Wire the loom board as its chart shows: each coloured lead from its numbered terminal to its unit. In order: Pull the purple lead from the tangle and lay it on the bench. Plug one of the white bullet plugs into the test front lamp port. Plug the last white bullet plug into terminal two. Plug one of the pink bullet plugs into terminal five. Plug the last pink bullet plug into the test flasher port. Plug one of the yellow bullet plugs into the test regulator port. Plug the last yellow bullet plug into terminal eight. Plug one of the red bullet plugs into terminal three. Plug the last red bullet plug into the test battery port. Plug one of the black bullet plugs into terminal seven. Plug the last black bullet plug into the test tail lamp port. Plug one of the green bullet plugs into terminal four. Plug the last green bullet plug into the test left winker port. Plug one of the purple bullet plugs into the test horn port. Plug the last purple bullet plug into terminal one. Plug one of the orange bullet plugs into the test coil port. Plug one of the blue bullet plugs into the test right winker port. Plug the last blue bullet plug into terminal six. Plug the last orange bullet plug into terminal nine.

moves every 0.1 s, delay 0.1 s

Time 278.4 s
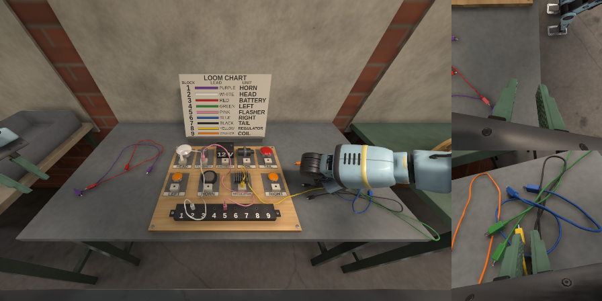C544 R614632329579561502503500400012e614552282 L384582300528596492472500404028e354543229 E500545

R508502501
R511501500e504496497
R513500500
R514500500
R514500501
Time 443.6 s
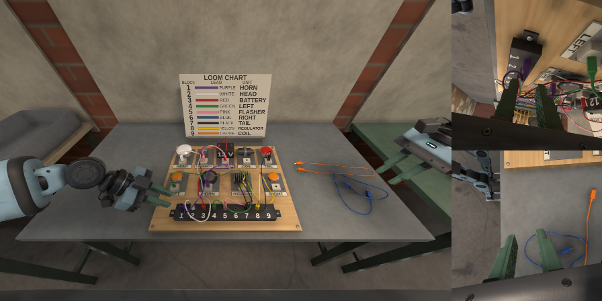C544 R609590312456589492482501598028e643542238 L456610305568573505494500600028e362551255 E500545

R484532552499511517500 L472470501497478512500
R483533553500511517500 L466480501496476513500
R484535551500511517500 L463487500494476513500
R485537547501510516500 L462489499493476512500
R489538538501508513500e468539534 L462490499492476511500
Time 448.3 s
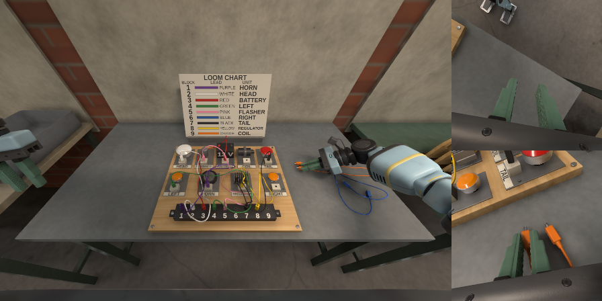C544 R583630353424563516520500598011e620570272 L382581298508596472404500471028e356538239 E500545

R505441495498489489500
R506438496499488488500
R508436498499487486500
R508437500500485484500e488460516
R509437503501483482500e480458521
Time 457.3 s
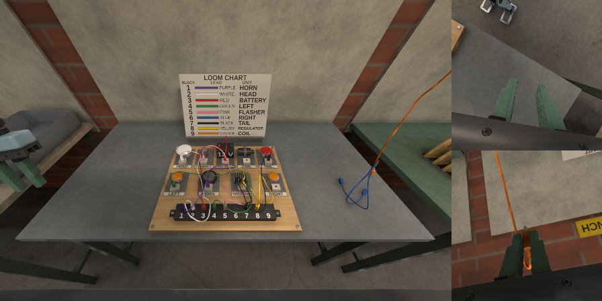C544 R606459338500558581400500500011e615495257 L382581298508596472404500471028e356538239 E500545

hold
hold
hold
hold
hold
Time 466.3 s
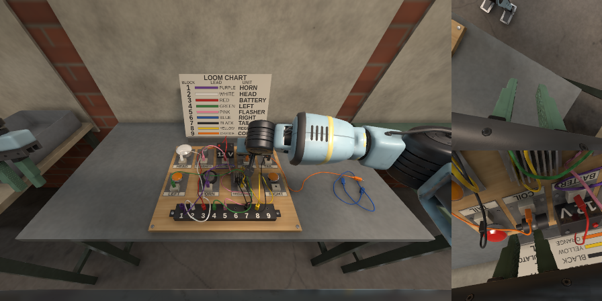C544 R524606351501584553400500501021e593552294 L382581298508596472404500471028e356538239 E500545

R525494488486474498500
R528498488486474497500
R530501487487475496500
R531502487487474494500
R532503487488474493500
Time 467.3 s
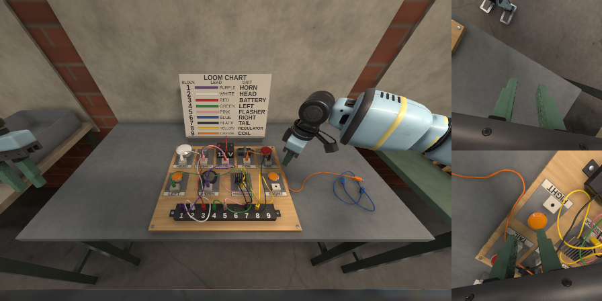C544 R556604338496600503442500418028e614545283 L382581298508596472404500471028e356538239 E500545

R535502489493474487500
R535500490495474487500
R535500491497475486500
R535500491498475486500
R535500492499474486500
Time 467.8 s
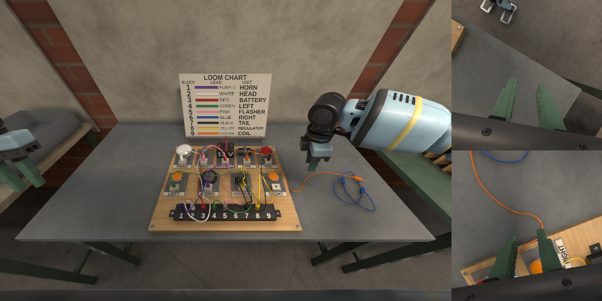C544 R575604332520598498487501401028e617542279 L382581298508596472404500471028e356538239 E500545

R535500492500474486500e515494485
R535500493501474486500e517494482
R534499494503475486500e519497479
R533499494504475487500e521500475
R533499494505474487500e524502469
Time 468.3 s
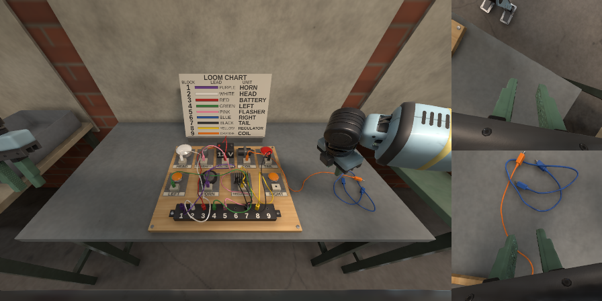C544 R594604328542589516534500406028e626539270 L382581298508595472404500471028e356538239 E500545

R532500495507474488500e524503464
R531503495508475489500
R529508496509475490500
R526519496509475490500
R522524498511475491500
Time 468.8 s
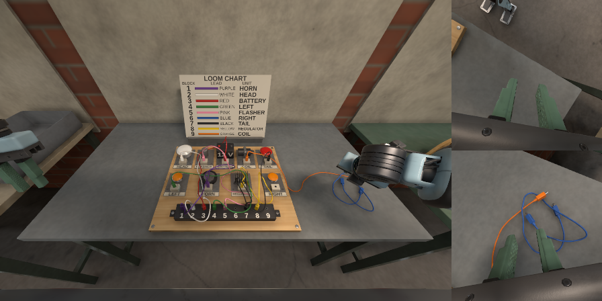C544 R611608326544575548574500432028e639543251 L382582298508595472404500471028e356538240 E500545

R518531498511477493500
R513530498509481495500
R508523498506487497500
R504513499503492499500
hold
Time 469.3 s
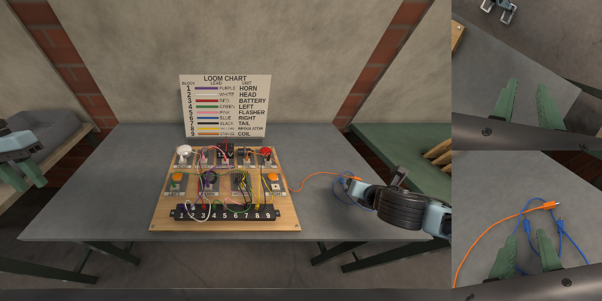C544 R618621325531562572592500461028e644550234 L382582298508596472404500471028e356538240 E500545

hold
hold
hold
R503505510501501500495
R506512519501502500500
R509518526500502500500
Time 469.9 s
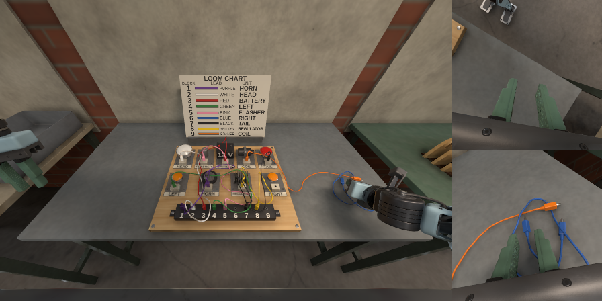C544 R619623328530561573592500461023e644550234 L382582299508596472404500471028e356538240 E500545

R510520528500502500500
R507521521
R504520511
R502514504
R501508501
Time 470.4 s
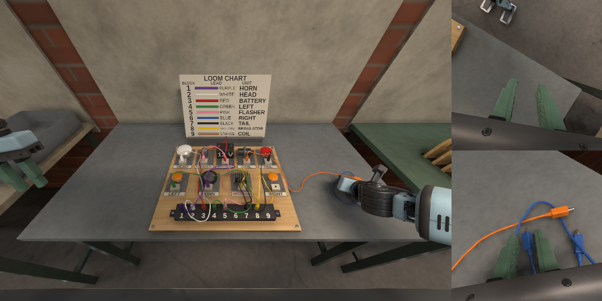C544 R623634338532561572591500459023e640553247 L382582298508596472404500471028e356538240 E500545

hold
hold
hold
R500500500500500500477
hold
hold
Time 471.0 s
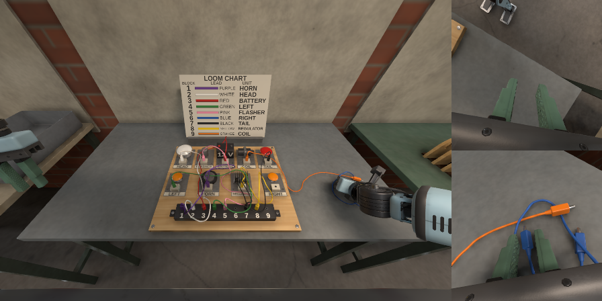C544 R623635338532561572591500459017e640554248 L382582298508596472404500471028e356538240 E500545

hold
R500501500
hold
hold
R500490500499501500500
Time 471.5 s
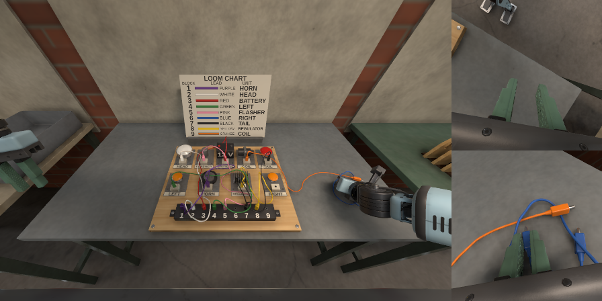C544 R623635338532561572591500459011e640554248 L382582298508596472404500471028e356538240 E500545

R503477500498502501500
R512463500495506503500
R522457498491511505500
R530455498486517508500
R534458497484520510500
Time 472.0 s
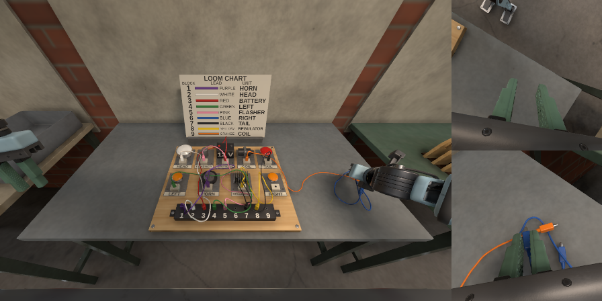C544 R629619338536570562586500449011e642549242 L382582298508596472404500471028e356538240 E500545

R536458497483521513500
R536458496484521514500e497483510
R533459497486522515500e494481516
R529461498488523515500
R522466500490524514500
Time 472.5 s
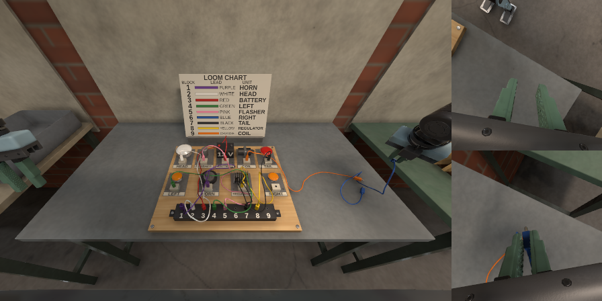C544 R647596336532591525560501420011e641540245 L382581298508596472404500471028e356538239 E500545

R516473501492525513500
R510480503495526511500
R505484505497527510500
R501489507498528509500
R498492507499528509500
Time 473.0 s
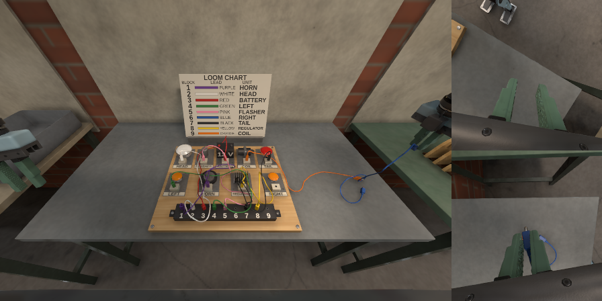C544 R653583337516599503516500401011e634534258 L382581298508596472404500471028e356538239 E500545

R497493508500528508500
R497493509501528508500e485495518
R496493509502528507500
R496492509503528507500
R497492509504527508500
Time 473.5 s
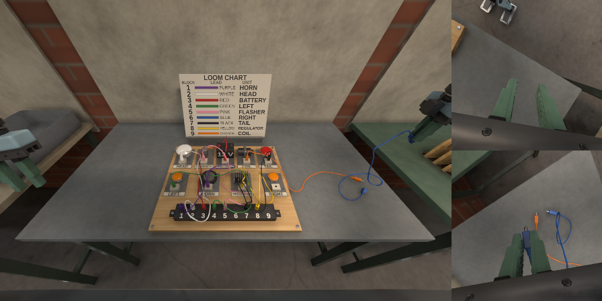C544 R652579342501600500464500407011e626532269 L382581298508596472404500471028e356538239 E500545

R497488509505527508500
R497482508507527509500
R495474506509525510500
R496461503512523511500
R496450499515520512500e520487469
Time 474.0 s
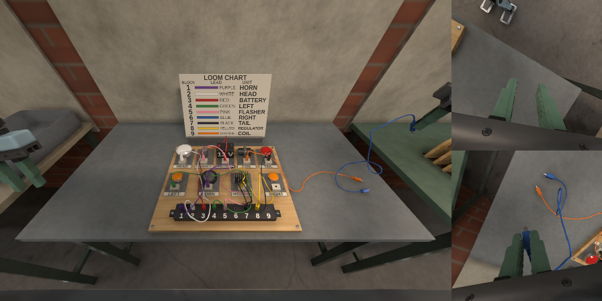C544 R650569346487598515425500434011e625531269 L382581298508596472404500471028e356538239 E500545

R496441495517514512500e520487466
R496436492518508512500e516489469
R496434490517503511500e510490476
R496433488517501511500e507489479
R496433487517500510500
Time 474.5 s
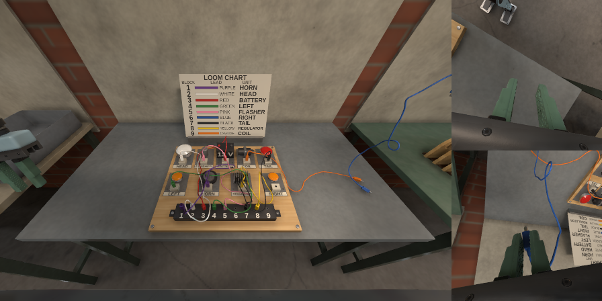C544 R647536342473584547414500450011e634524254 L382581298508596472404500471028e356538239 E500545

R496433487517500510500
R496431487517500510500
R497431487517500510500
R497431486517500510500
R496432486517500510500
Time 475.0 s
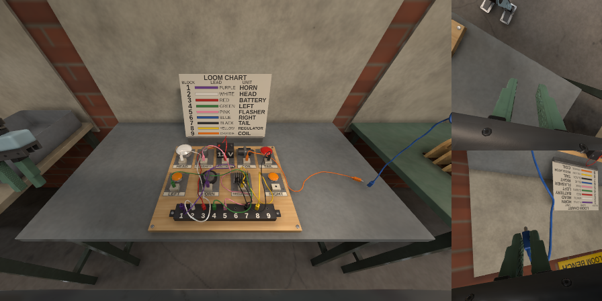C544 R646499335459559570413500450011e635517248 L382581298508596472404500471028e356538239 E500545

R497435487516500509500
R498442489514500508500
R498458492510500506500
R498472495507500504500
R500486497504500502500
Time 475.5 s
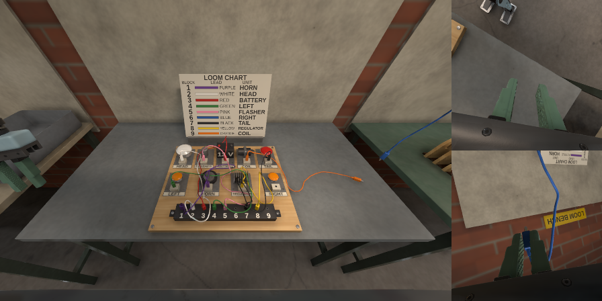C544 R644470329453534581414500450011e629506248 L382581298508596472404500471028e357538239 E500545

hold
hold
hold
hold
hold
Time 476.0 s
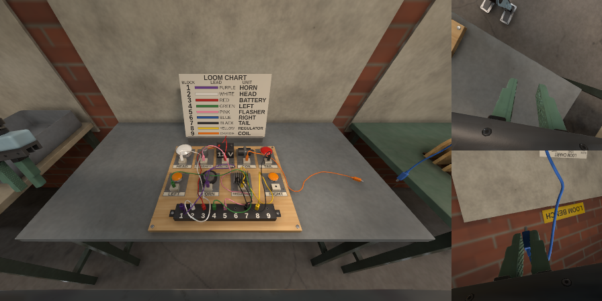C544 R644468328452531582414500450011e628504248 L382581298508596472404500471028e356538239 E500545

hold
hold
hold
hold
hold
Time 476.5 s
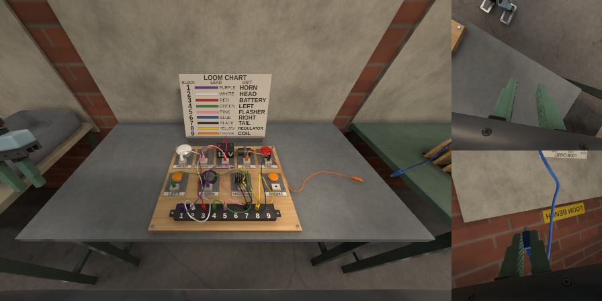C544 R644468328452532582414500450011e628504248 L382581298508596472404500471028e356538239 E500545

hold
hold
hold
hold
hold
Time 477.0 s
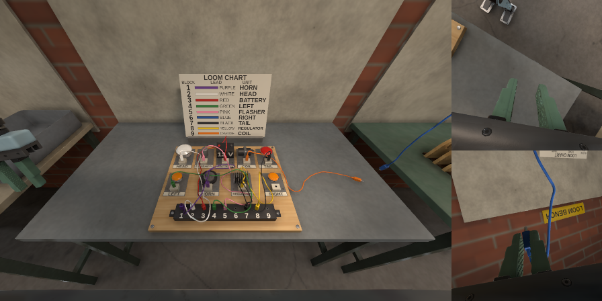C544 R644468328452532582414500450011e628504248 L382581298508596472404500471028e356538239 E500545

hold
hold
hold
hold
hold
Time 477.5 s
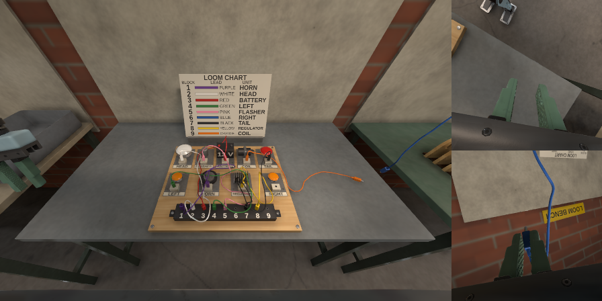C544 R644468328452532582414500450011e628504248 L382581298508596472404500471028e356538239 E500545

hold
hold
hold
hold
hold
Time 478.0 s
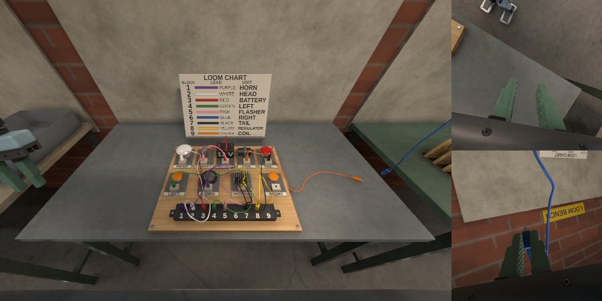C544 R644468328452532582414500450011e628504248 L382581298508596472404500471028e356538239 E500545

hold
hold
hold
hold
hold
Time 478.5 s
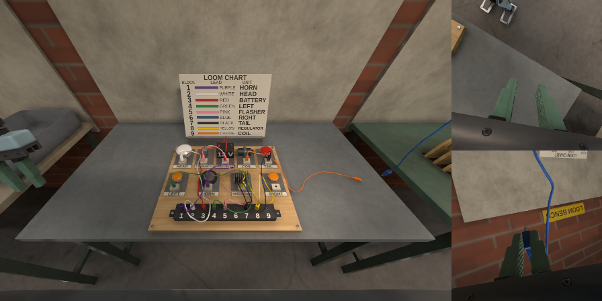C544 R644468328452532582414500450011e628504248 L382581298508596472404500471028e356538239 E500545

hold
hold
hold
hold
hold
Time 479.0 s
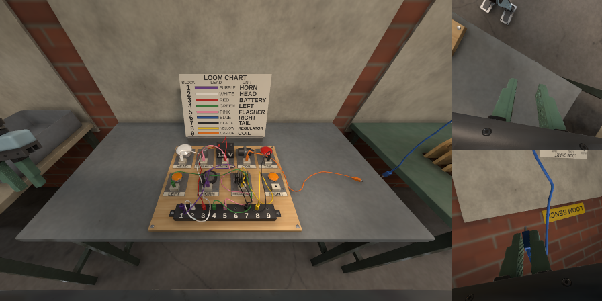C544 R644468328452532582414500450011e628504248 L382581298508596472404500471028e356538239 E500545

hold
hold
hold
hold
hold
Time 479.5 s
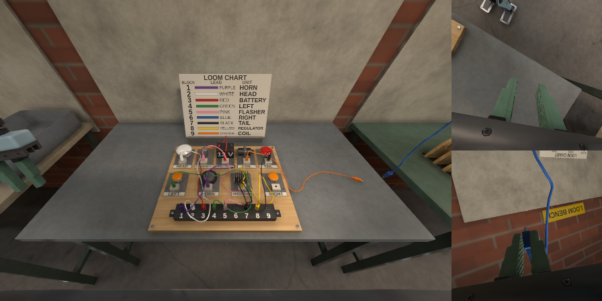C544 R644468328452532582414500450011e628504248 L382581298508596472404500471028e356538239 E500545

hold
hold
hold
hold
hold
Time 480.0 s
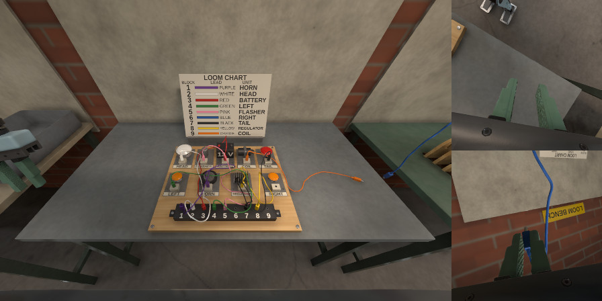C544 R644468328452532582414500450011e628504248 L382581298508596472404500471028e356538239 E500545

R496507496499502500500
R492514492499503499500e525535487
R489519490499504499500e525539486
R483521490498504499500e520536485
R478522490497505499500
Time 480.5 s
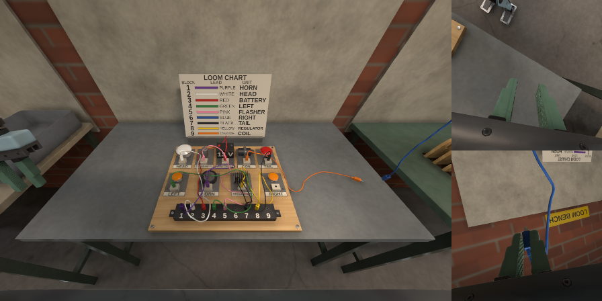C544 R640474325457534584411500454011e636516244 L382581298508596472404500471028e356538239 E500545

R471524494496507498500
R460526501495509498500
R451525509494510498500
R446521517494510498500
R445518521493511498500
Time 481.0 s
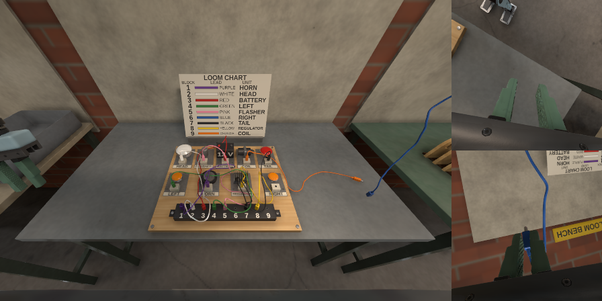C544 R620487326472542586405500470011e642528236 L382581298508596472404500471028e356538239 E500545

R445518522493511499500e490486521
R445521520494511499500e488484523
R448524517494511499500e486486526
R450530514493512499500e485488527
R452538512493512500500e484489526
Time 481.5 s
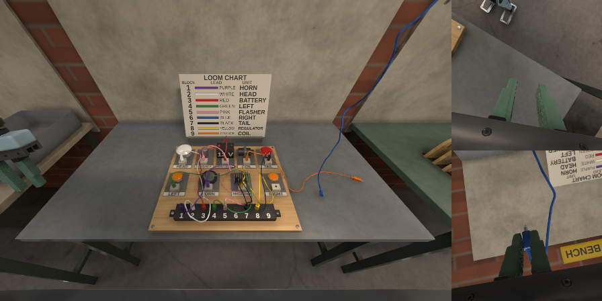C544 R592499336492553584401500490011e637522247 L382581298508596472404500471028e356538239 E500545

R456543508494512500500
R460548503494511500500
R465552500494510501500
R469555497494510501500e486501521
R474557494494510501500e488502518
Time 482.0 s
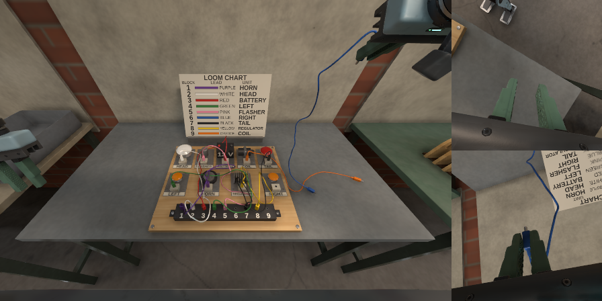C544 R570524339509563578401500511011e629520261 L382581298508596472404500471028e356538239 E500545

R478558492494509501500e487504518
R480560490495509501500e488509519
R482560489495508502500e487511519
R483561488495508502500
R483561488495508502500
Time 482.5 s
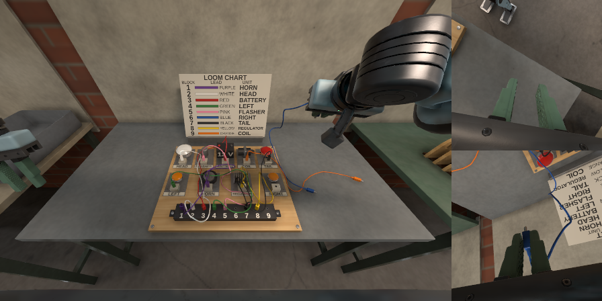C544 R559556334520570569404500528011e622523271 L382581298508596472404500471028e356538239 E500545

R483561487495508501500e481522524
R483560488496508501500e479520523
R484560488496508502500
R485559489496508502500
R489555491496506502500
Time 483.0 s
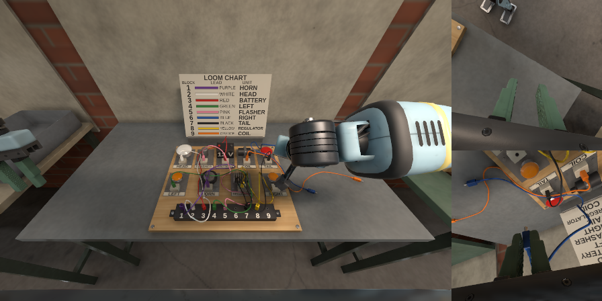C544 R550589327527576559409500542011e612535283 L382581298508596472404500471028e356538239 E500545

R492546494498504501500e487523510
R495540496498503501500e490519507
R497538497498503501500e491520505
R499535499499502501500e495520502
R500527500500501501500e496515501
